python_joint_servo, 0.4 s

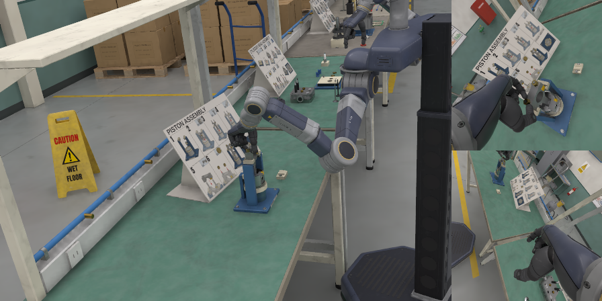R joints 84 94 -44 98 126 -102 -27, 342 -303 353, 0 0 -100, 50 87 0, 49, tips 15 3 125, 15 90 125, 6 44 74, -10 40 66, -22 39 60. L joints 97 65 -42 84 83 -105 -45, 324 544 196, 0 0 -100, -93 37 0, 8, tips 21 -30 107, 18 -61 108, 6 -45 62, -10 -43 56, -22 -42 50. Torso joints 548. Base. Camera -644 1756 874, 61 -69 -39, -78 -61 -13
right.servo_j([1.457, 1.643, -0.775, 1.715, 2.201, -1.783, -0.474])
right.gripper.move(0.049)
right.move_thumb(0.015, 0.003, 0.125)
right.move_index(0.015, 0.090, 0.125)
right.move_middle(0.006, 0.044, 0.074)
right.move_ring(-0.010, 0.040, 0.066)
right.move_little(-0.022, 0.039, 0.060)
left.servo_j([1.691, 1.126, -0.730, 1.471, 1.456, -1.835, -0.777])
left.gripper.move(0.008)
left.move_thumb(0.021, -0.030, 0.107)
left.move_index(0.018, -0.061, 0.108)
left.move_middle(0.006, -0.045, 0.062)
left.move_ring(-0.010, -0.043, 0.056)
left.move_little(-0.022, -0.042, 0.050)
torso.move(0.548)
base.move(0.000, 0.000, 0.000)

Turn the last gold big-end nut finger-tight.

right.move_thumb(0.015, 0.003, 0.124)
right.move_index(0.015, 0.091, 0.125)
right.move_ring(-0.010, 0.040, 0.065)
right.move_little(-0.021, 0.039, 0.059)
left.servo_j([1.690, 1.131, -0.728, 1.469, 1.458, -1.838, -0.775])
left.gripper.move(0.011)
left.move_thumb(0.018, -0.028, 0.106)
left.move_index(0.017, -0.066, 0.108)
left.move_middle(0.006, -0.043, 0.073)
left.move_ring(-0.010, -0.041, 0.062)
left.move_little(-0.021, -0.039, 0.058)
